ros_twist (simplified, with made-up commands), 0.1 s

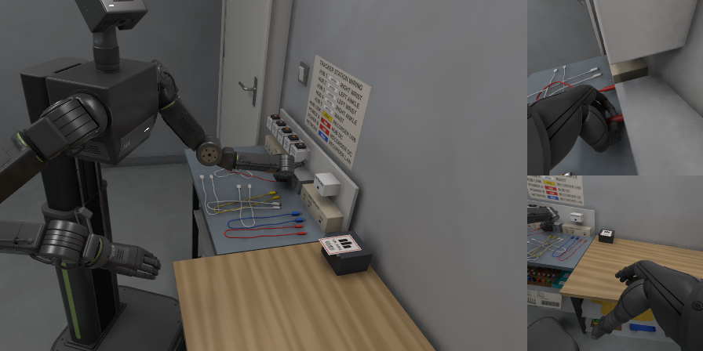R 275 -323 197, -14 51 -85, 97 26 0, 81, tips 13 -10 103, 18 89 104, 3 90 105, -11 90 102, -24 88 86. L 535 488 14, 36 31 -88, 64 -77 0, 0, tips 10 -31 90, 16 -47 92, 6 -38 53, -8 -36 47, -18 -35 43. Base. Camera 646 -936 843, -13 86 -49, 97 21 10

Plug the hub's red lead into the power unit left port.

right_twist: {linear: {x: 0.000, y: 0.000, z: 0.000}, angular: {x: 0.00, y: 0.00, z: 0.00}}
right_gripper: {position: 0.081}
right_thumb: {thumb_x: 0.000, thumb_y: 0.000, thumb_z: 0.000}
right_index: {index_x: 0.000, index_y: 0.000, index_z: 0.000}
right_middle: {middle_x: 0.000, middle_y: 0.000, middle_z: 0.000}
right_ring: {ring_x: 0.000, ring_y: 0.000, ring_z: 0.000}
right_little: {little_x: 0.000, little_y: 0.000, little_z: 0.000}
left_twist: {linear: {x: -0.005, y: -0.007, z: -0.003}, angular: {x: 0.00, y: 0.00, z: -0.11}}
left_gripper: {position: 0.000}
left_thumb: {thumb_x: 0.000, thumb_y: 0.000, thumb_z: 0.000}
left_index: {index_x: 0.000, index_y: 0.000, index_z: 0.000}
left_middle: {middle_x: 0.000, middle_y: 0.000, middle_z: 0.000}
left_ring: {ring_x: 0.000, ring_y: 0.000, ring_z: 0.000}
left_little: {little_x: 0.000, little_y: 0.000, little_z: 0.000}
cmd_vel: {linear: {x: 0.003, y: 0.002}, angular: {z: 0.00}}
